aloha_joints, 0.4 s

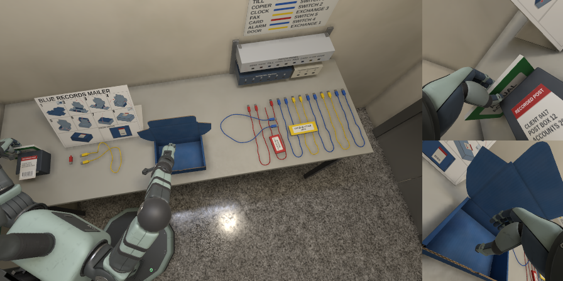R joints 138 16 20 116 6 12 -30, 526 -117 988, 7 3 -100, 90 42 7, 55, tips 13 6 105, 18 73 106, 3 74 105, -10 74 102. L joints 142 35 -81 123 -54 15 -35, 236 568 955, -1 -1 -100, -80 -59 2, 10, tips 13 -28 105, 17 -50 105, 4 -49 106, -10 -49 103. Torso joints 764. Base. Camera 314 -446 2084, 32 16 -94, 45 -90 0
[2.481, 0.605, -1.405, 2.145, -0.941, 0.269, -0.613, 0.12, 0.013, -0.028, 0.105, 0.017, -0.050, 0.105, 0.004, -0.049, 0.106, -0.010, -0.049, 0.103, 2.404, 0.285, 0.343, 2.018, 0.112, 0.217, -0.527, 0.69, 0.013, 0.006, 0.105, 0.018, 0.073, 0.106, 0.003, 0.074, 0.105, -0.010, 0.074, 0.102, 0.764, 0.000, 0.000, 0.000]

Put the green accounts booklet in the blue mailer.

[2.481, 0.605, -1.406, 2.145, -0.941, 0.269, -0.613, 0.00, 0.013, -0.034, 0.103, 0.017, -0.045, 0.105, 0.004, -0.045, 0.104, -0.011, -0.045, 0.102, 2.404, 0.286, 0.343, 2.018, 0.112, 0.217, -0.527, 0.69, 0.013, 0.005, 0.105, 0.018, 0.073, 0.106, 0.003, 0.074, 0.104, -0.010, 0.074, 0.102, 0.764, 0.000, 0.000, 0.000]
